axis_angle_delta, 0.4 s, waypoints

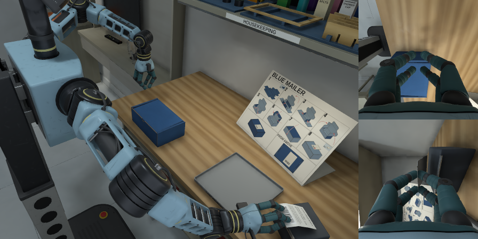R 429 -664 971, 89 -46 -5, -4 2 -100, 0, tips 19 -7 130, 19 5 131, -19 6 130, -19 -6 131. L 467 144 1004, 0 0 -100, 100 -3 0, 8, tips 18 12 131, 19 -12 131, -19 -12 131, -19 12 131. Base. Camera -96 -807 1642, 51 61 -61, 79 -61 4

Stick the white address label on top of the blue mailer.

right position: 0.0 0.0 3.0; rotation: 0.33 0.89 0.30 1.2; gripper: 0.0; thumb: 0.0 0.8 -0.4; index: 0.0 -1.2 -0.6; middle: 0.0 -1.0 -0.5; ring: 0.0 1.1 -0.6
left position: 0.0 0.0 0.0; gripper: 0.8; thumb: 0.0 0.0 0.0; index: 0.0 -0.1 0.0; middle: 0.0 0.0 0.0; ring: 0.0 0.0 0.0
base: 0.0 0.0 0.0
